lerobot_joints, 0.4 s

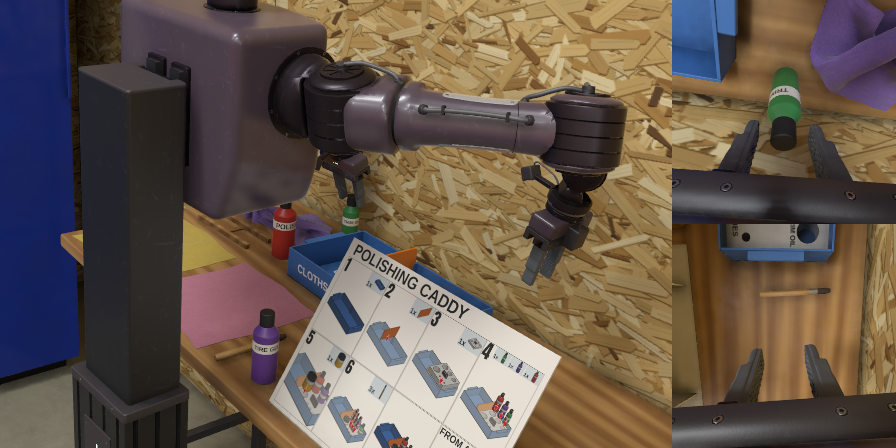R joints 102 65 -111 99 -72 13 34, 472 -311 222, 0 21 -98, 100 0 0, 40. L joints 69 46 -84 72 -57 -18 109, 628 295 115, 34 0 -94, 0 100 0, 48. Torso joints 881. Base. Camera -707 -1033 846, 64 66 -39, 74 -67 8
{"right_j1.pos": 102.2, "right_j2.pos": 65.4, "right_j3.pos": -111.2, "right_j4.pos": 99.5, "right_j5.pos": -72.3, "right_j6.pos": 13.3, "right_j7.pos": 34.2, "right_grip.pos": 36, "left_j1.pos": 69.0, "left_j2.pos": 45.5, "left_j3.pos": -84.3, "left_j4.pos": 71.9, "left_j5.pos": -57.1, "left_j6.pos": -18.4, "left_j7.pos": 109.1, "left_grip.pos": 44, "t1.pos": 881.5, "forward.pos": 0.0, "left.pos": 0.0, "turn_left.pos": 0.0}

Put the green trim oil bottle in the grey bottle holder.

{"right_j1.pos": 102.2, "right_j2.pos": 65.5, "right_j3.pos": -111.2, "right_j4.pos": 99.5, "right_j5.pos": -72.3, "right_j6.pos": 13.3, "right_j7.pos": 34.2, "right_grip.pos": 36, "left_j1.pos": 68.5, "left_j2.pos": 44.5, "left_j3.pos": -84.5, "left_j4.pos": 69.9, "left_j5.pos": -56.2, "left_j6.pos": -18.1, "left_j7.pos": 108.2, "left_grip.pos": 44, "t1.pos": 881.5, "forward.pos": 0.0, "left.pos": 0.0, "turn_left.pos": 0.0}
